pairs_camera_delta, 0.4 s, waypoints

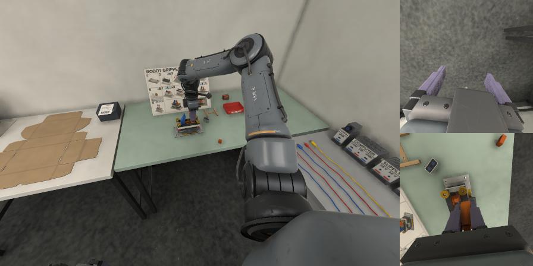R -42 -90 849, 0 72 70, 24 68 -70, 22. L -321 482 466, 0 72 69, 10 -69 72, 94. Base. Head -84 44. Camera 1445, 0 -72 -69

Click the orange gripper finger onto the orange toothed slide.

R: position x=-1 y=-8 z=+31 rotation rx=+0.5 ry=+0.2 rz=+0.2 grip=-22 | L: position x=+0 y=+0 z=+0 | base forward=+0 left=+0 turn_left=+0.0
